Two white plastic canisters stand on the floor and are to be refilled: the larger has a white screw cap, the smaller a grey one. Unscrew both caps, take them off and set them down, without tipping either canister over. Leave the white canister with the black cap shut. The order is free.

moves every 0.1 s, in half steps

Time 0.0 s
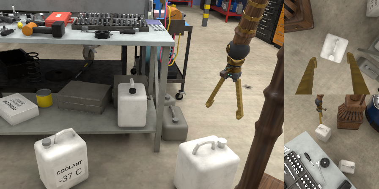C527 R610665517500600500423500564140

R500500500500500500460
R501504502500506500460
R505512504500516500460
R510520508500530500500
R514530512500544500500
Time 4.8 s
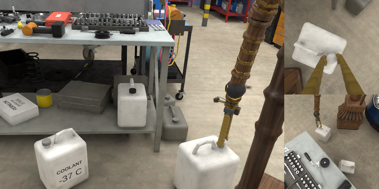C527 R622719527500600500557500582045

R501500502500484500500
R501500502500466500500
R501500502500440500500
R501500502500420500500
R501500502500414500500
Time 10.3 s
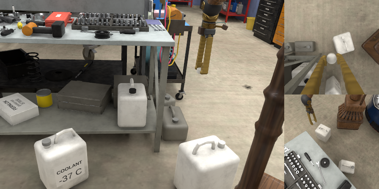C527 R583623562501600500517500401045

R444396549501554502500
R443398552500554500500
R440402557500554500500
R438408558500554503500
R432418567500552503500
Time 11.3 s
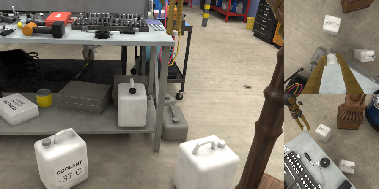C527 R545586600501600499426500433045

R439520570504532502500
R452532558502524503500
R468538542501514502500
R480544524
R492536510
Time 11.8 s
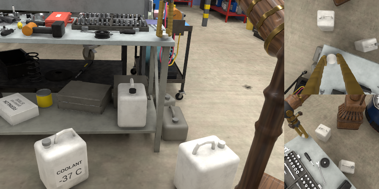C527 R535595612501600499416500445045

R500524503503500500517
R500510500
hold
R500500500
hold
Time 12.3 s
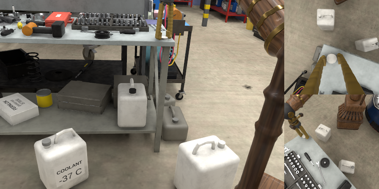C527 R535597612500600500416500446054

hold
hold
hold
R500482500
R499464498
R492454489
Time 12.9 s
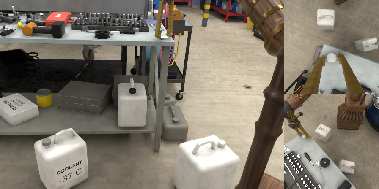C527 R535593612500600500416501446062

R479454473498502501500
R461462454500506500500
R445476436500510500503
R430490417500516500500
R422502406500522500500
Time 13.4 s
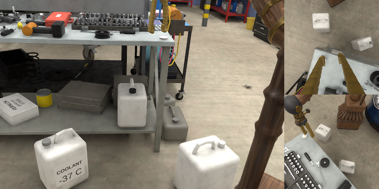C527 R525586600500600501413500451062

R416510405498526501500
R416520408498532501503
R413532414498536501500
R410544424498536501500
R409560437497538500500
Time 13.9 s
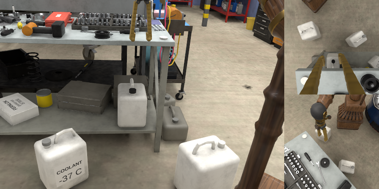C527 R499593573501600501402501482065

R410568448498538501500
R410578455500538503500
R409580461500540503500
R412582464498540501500
R410584465498538501500
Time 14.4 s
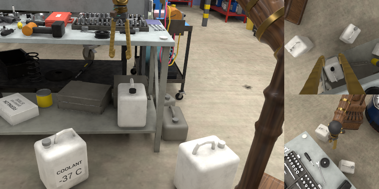C527 R473615561501600500402501520065

R410586465500538503500
R410586465500540503500
R410584465500540503500
R410584465500540503500
R408584462501540504500
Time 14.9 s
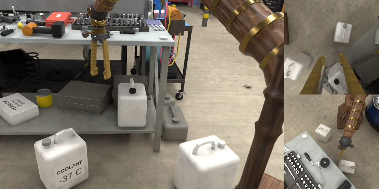C527 R448639551501600499417501555065

R406586463499540506500
R408586462498540504500
R408588462497540502500
R406586463498540504500
R406586463500540503500
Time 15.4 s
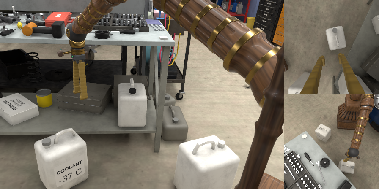C527 R424661541499600497441502581065

R409584464500540503500
R408586462498540504500
R409588464498540504500
R410590465498540501500
R417586468498536501500
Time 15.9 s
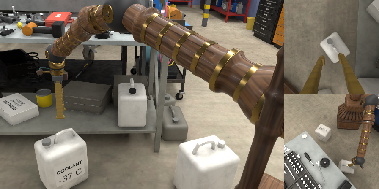C527 R399686531498600495477504597065

R426584471500530503500
R440578476500524503500
R451570483500518503500
R466560490501512504500
R477552492501506504500
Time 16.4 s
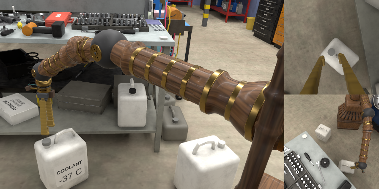C527 R380709524497600495502505600065

R488536496
R497522500501500502500
R500512500
R498506501
R498502501
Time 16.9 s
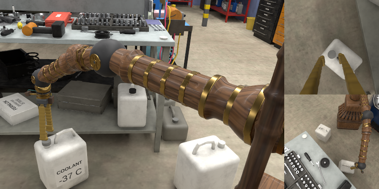C527 R379715523496600495503505600065

R500502500
hold
hold
hold
hold
R494514502
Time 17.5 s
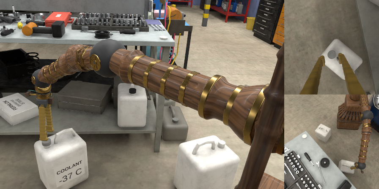C527 R379716523496600495503505600065

R488530504
R491544501
R496546498
R499540498
R497526500
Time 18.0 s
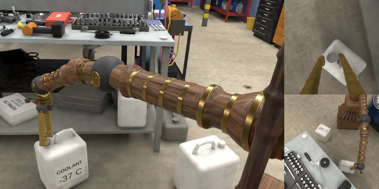C527 R377726523496600495503505600065

R500514500
hold
hold
R500498500500500500460
R500498500500500500460
R500500500500500500460
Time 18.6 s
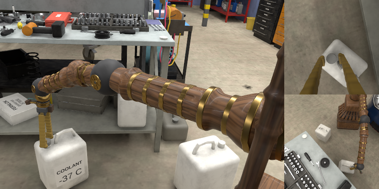C527 R377728523496600495503505600065

hold
R500500500500500500460
R500498500500500500460
R500498500500500500460
R501498502500500500490
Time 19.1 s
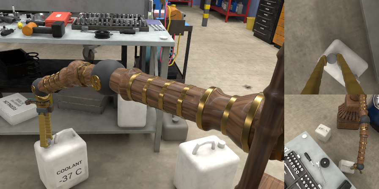C527 R377728523496600495503506600047

R501498502500500500490
R501498502500500500490
R501498502502498499500
R500500503503484500500
R500500503502466503500
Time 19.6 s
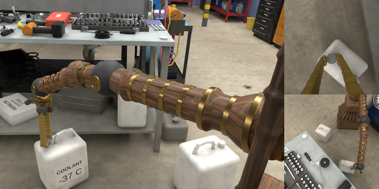C527 R377728523496600494498505600046

R500500503503440505500
R500500503505420504500
R501500502506414505500
R501500502507412507500
R501500502507412507500
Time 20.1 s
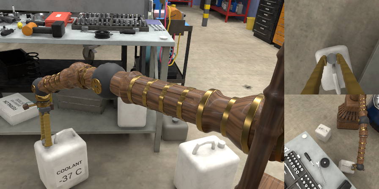C527 R377728523496600493434503575046

R501498502507414507500
R501498502507414507500
R501496502506412508500
R500496500506412508500
R500496503504414509500
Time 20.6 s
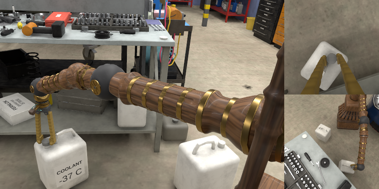C527 R377728523498600495400498502046

R500496503502414510500
R501496502502412510500
R501496502502412510500
R501496502501414509500
R501496502500414507500
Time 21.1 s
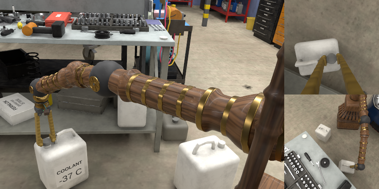C527 R377728523498600497431496428046

R502496503499412508500
R502496503499412508500
R502496503500414507500
R502496503500414507500
R502496503500414507500
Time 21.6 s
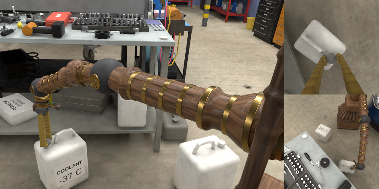C527 R377728523496600496507496400046

R502496503502414506500
R503496505503412505500
R503496505505412504500
R502496506506414505500
R502496506507414507500
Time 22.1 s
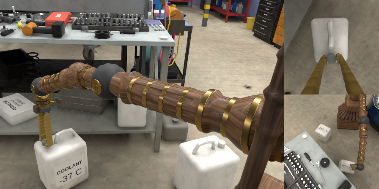C527 R377728523497600493578498438046

R502496506509414509500
R502496506509414509500
R500494507507412510500
R499494506504412509500
R499492506504422509500
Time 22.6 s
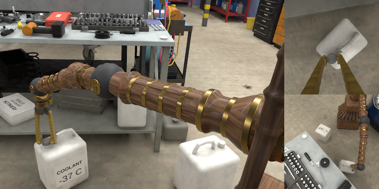C527 R377728523498600494599503516046

R501488504503440508500
R501486504502462503500
R500490503501482502500
hold
hold
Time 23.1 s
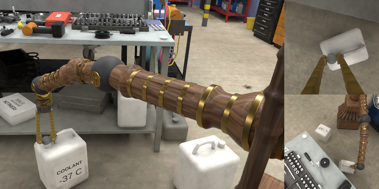C527 R377725524496600495589506546046

R500484497
R502466499
R504442502
R511426505
R528408512499502498500
